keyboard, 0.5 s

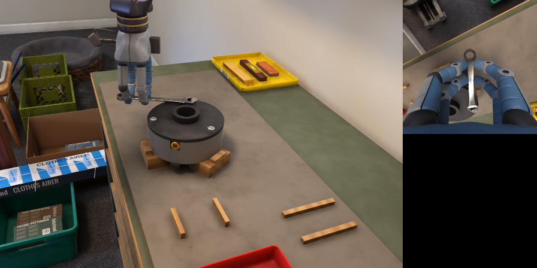R -125 370 687, -1 100 0, 4 0 100, 7, tips 18 -10 146, 18 13 145, -18 13 146, -18 -10 146. Base. Camera 483, 2 56 83, 100 -4 0

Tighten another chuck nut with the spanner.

> d12 f1 w3 x7
